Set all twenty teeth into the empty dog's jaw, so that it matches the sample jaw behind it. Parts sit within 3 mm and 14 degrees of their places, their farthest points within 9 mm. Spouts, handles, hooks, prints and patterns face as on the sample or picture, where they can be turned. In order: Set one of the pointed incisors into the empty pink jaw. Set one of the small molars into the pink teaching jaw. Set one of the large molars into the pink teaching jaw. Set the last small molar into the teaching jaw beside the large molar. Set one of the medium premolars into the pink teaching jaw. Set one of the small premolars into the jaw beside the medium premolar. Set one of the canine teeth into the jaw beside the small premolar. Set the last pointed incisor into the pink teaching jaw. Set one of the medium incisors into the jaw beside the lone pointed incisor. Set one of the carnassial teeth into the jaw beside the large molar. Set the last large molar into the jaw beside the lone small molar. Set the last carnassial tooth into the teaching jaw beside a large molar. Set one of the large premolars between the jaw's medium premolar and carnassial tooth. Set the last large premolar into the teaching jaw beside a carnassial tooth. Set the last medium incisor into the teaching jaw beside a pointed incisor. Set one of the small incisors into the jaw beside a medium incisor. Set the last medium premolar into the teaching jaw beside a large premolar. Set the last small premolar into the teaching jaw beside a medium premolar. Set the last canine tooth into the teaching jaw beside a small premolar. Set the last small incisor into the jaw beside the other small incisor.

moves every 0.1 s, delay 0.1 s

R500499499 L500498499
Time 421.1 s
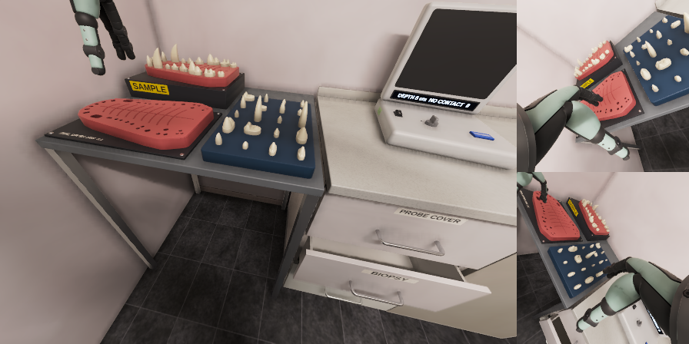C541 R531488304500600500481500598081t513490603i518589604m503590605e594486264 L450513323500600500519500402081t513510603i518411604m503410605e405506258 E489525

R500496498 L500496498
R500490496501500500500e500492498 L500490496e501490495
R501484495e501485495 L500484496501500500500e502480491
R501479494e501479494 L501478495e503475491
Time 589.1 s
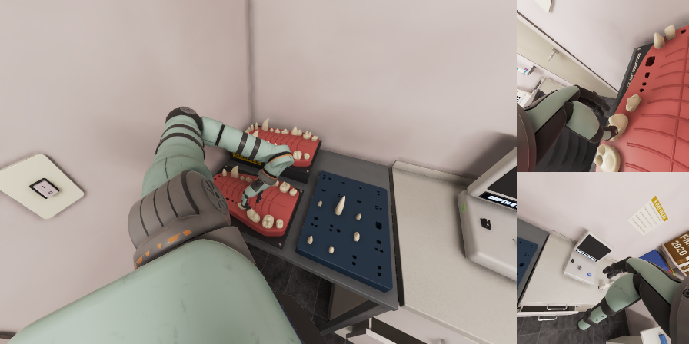C543 R617495251500600500585500553081t513490603i518589604m503590605e588487174 L497632348500600500585500552028t513481604i520440605m505441605e453559355 E558544

L530499481500518500500
L530500482500517500500
L530500482500517500500
L530501481500518500500
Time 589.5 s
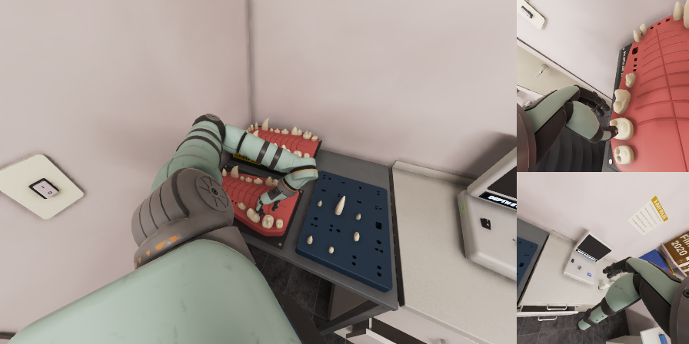C543 R617495251500600500585500553081t513490603i518589604m503590605e587487174 L510632340500600500596500527028t513481604i520440605m505441605e468564358 E558544

L530502481500518499500
L530502482500518499500e540501497
L529503482500518500500e543496495
L529503482500518500500e543496492
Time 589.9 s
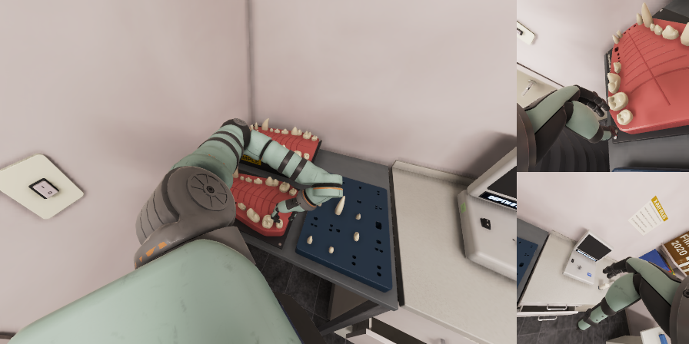C543 R617495251500600500585500553081t513490603i518589604m503590605e587487174 L524634333500600500600500500028t513481604i520440605m505441605e486566357 E558544

L529504482500517500500
L529506482500517499500
L527509483500517499500e538498485
L523511485500515499500
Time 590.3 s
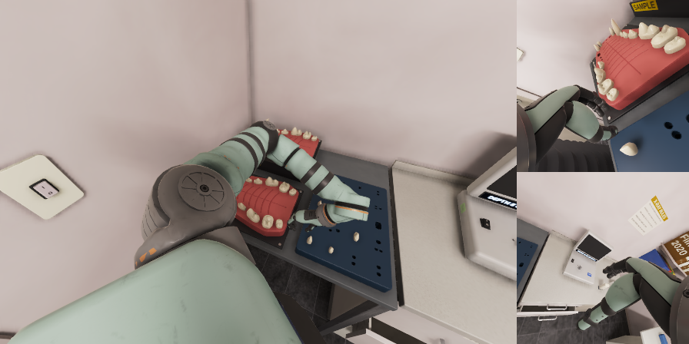C543 R617495251500600500585500553081t513490603i518589604m503590605e587487173 L537637326500600500596500473028t513481604i520440605m505441605e504566353 E558544

L514514490500509499500
L505517496
L500514499
L498509500
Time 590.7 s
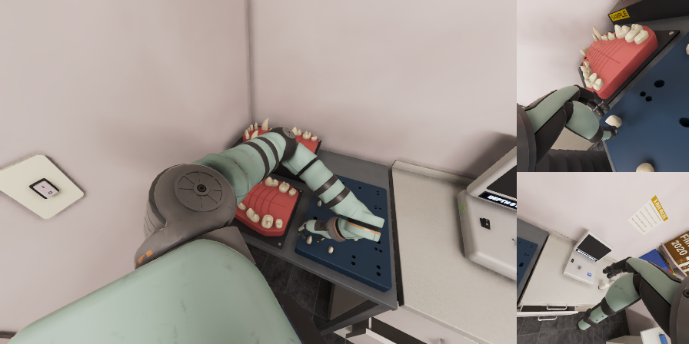C543 R617495251500600500585500553081t513490603i518589604m503590605e587487174 L544644322500600500591500459028t513481604i520440605m505441605e513568348 E558544

L499504500500500500500
L499501500
hold
hold
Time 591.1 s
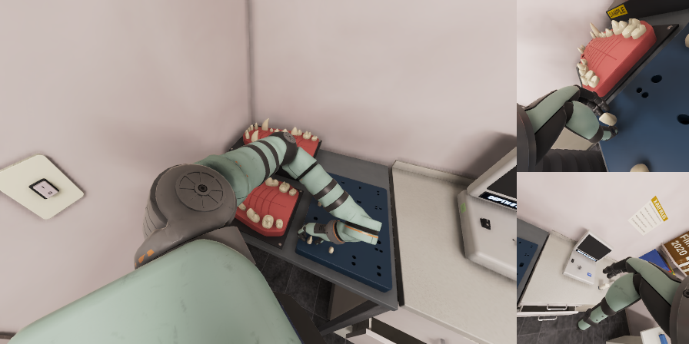C543 R617495251500600500585500553081t513490603i518589604m503590605e587487173 L545646321500600500591500459028t513481604i520440605m505441605e514570347 E558544

L499500499t500498500i500503500m500502500
L499501500t500496500i500505500m500504500
L499501500t500496500
Lt500496500i500505500m501504500
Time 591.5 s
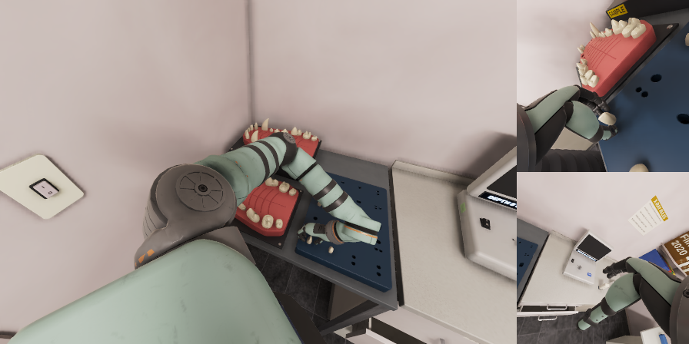C543 R617495251500600500585500553081t513490603i518589604m503590605e587487174 L544647322500600500591500459025t513479604i520442605m505442605e514570347 E558544

Lt500496500i500505500m501504500
Li500505500m500504500
Lt500497500i500505500m500504500
Lt500496500i500505500m500504500
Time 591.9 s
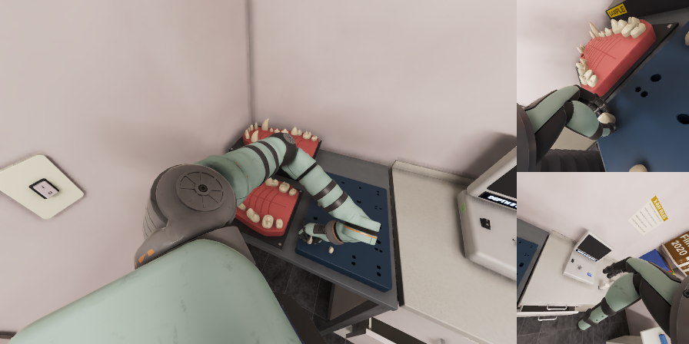C543 R617495251500600500585500553081t513490603i518589604m503590605e587487173 L545647322500600500591500459015t513475604i520448605m506447605e514571347 E558544

Lt500501500i499500500m500504500
L499498500t500498499i499502499m500501499
L499493500t500494498i499504498m500502498
L499487499m500501499
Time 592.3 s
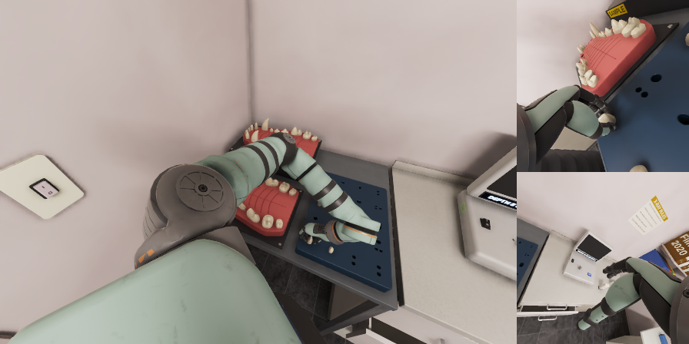C543 R617495251500600500585500553081t513490603i518589604m503590605e587487174 L544647322500600500591500459013t513475605i520449606m506449605e514570347 E558544

L499481499t501493498
L497475501500501500500
L489473508500502500500m499502499
L480474516500502500500m499503499
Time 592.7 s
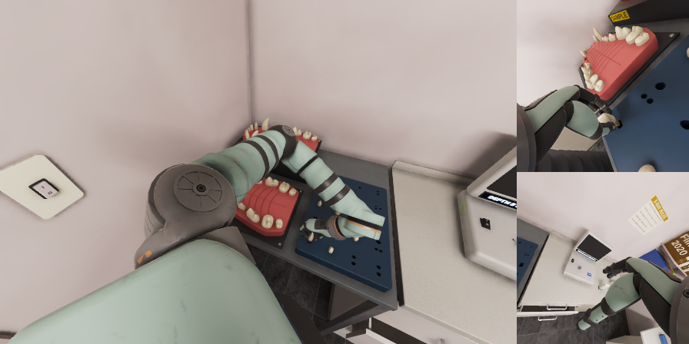C543 R617495251500600500585500553081t513490603i518589604m503590605e587487174 L544640322500600500591500458011t512474604i521450605m506449605e513565349 E558544

L470480524500503500500t501493499i499504499
L463486530500505501500t501492498i499505499m500504499e461481517
L460491533500506501500e456482515
L460495533500505500500t501491498e455484511
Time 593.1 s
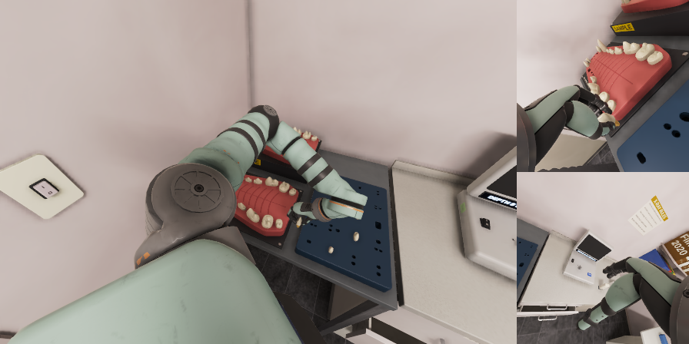C543 R617495251500600500585500553081t513490603i518589604m503590605e587487174 L532631332500600500588500453011t513473604i521450605m505449605e499555356 E558544

L460497533501505500500i499506498m500504498
L461498533501505501500
L461499532500505501500
L461499532500506500500
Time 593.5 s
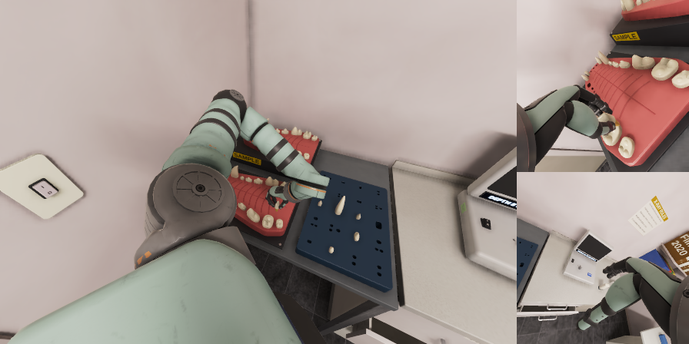C543 R617494251500600500585500553081t513490603i518589604m503590605e587487173 L515630347500600500584500446010t513473604i521451605m505450605e479547359 E558544

L460498532501506500500
L460499532501505501500
L461499533501505500500
L461499532501505500500
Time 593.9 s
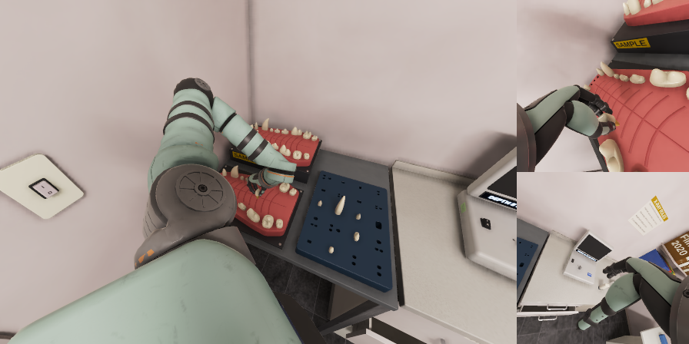C543 R617494251500600500585500553081t513490603i518589604m503590605e588487174 L497630362500600500579500439010t513473604i521451605m505450605e460540357 E558544

L461498532501506500500
L461498532500506500500
L461499532500505500500
L461499531501505500500
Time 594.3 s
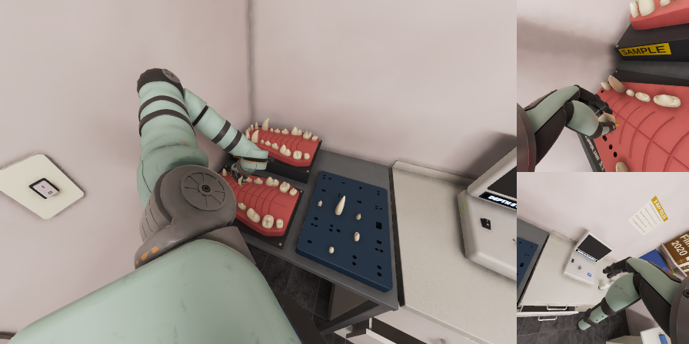C543 R617495251500600500585500553081t513490603i518589604m503590605e588487174 L480630376500600499574499432010t513473604i521451605m505450605e446534350 E558544

L464500529501505500500
L467501527501505500500
L471502523501504500500
L475503519501503500500
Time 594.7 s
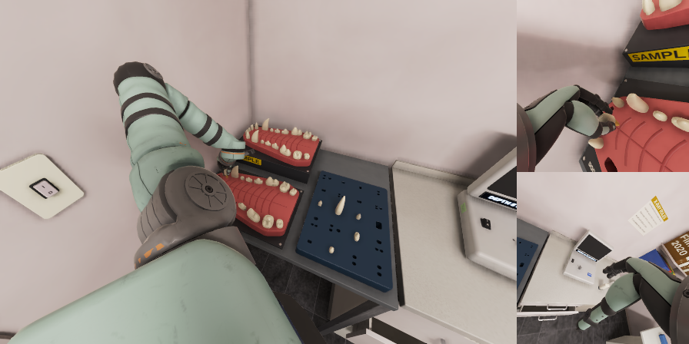C543 R617495251500600500585500553081t513490603i518589604m503590605e588487174 L463631390501600500568499427010t513473604i521451605m505450605e440531346 E558544

L480505515501502501500
L485507511500502501500
L491507506
L497506502
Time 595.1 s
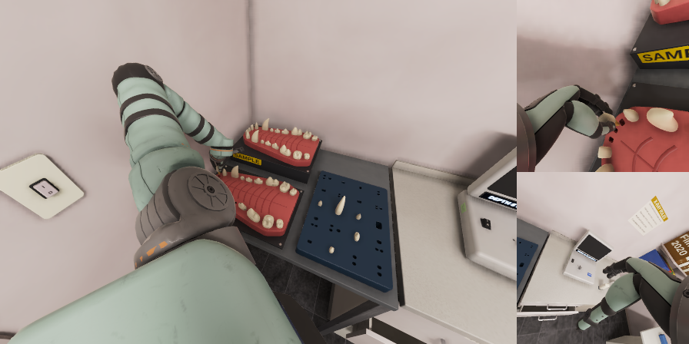C543 R617494251500600500585500553081t513490603i518589604m503590605e588487174 L454634397500600500565500424010t513473604i521451605m505450605e439531346 E558544

L499504499
hold
hold
hold
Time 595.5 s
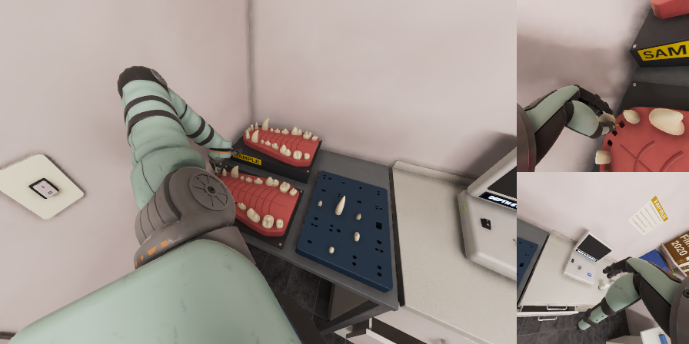C543 R617495251500600500585500553081t513490603i518589604m503590605e588487173 L453637398500600500565500424010t513473604i521451605m505450605e440533347 E558544

L501499500t502485495i498508497m500506498
L502501501501499500500t503479492i497511496m500509496
L501504500501498499500
L500507499500498500500t503479492i497512496m499510496
L500510498
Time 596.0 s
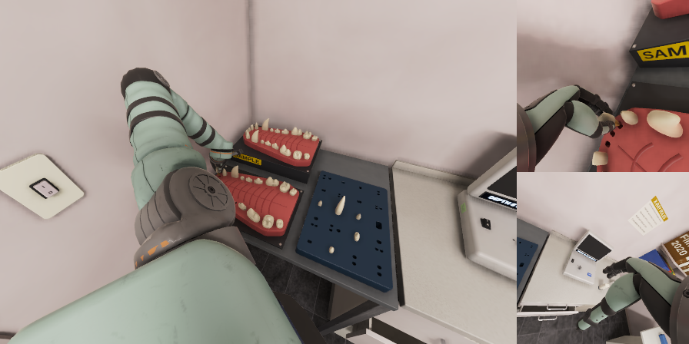C543 R617494251500600500585500553081t513490603i518589604m503590605e588487174 L454638399500600501566500425009t513472604i521451605m506450605e441534348 E558544

L500511498
L499510499
L499510498
L500508498
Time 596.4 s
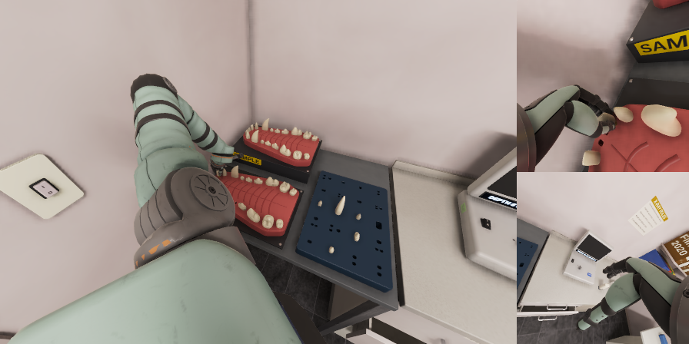C543 R617495251500600500585500553081t513490603i518589604m503590605e588487174 L453643399500600500567500426009t513472604i521452606m505450605e443537350 E558544

L500505499
L500503498
hold
hold
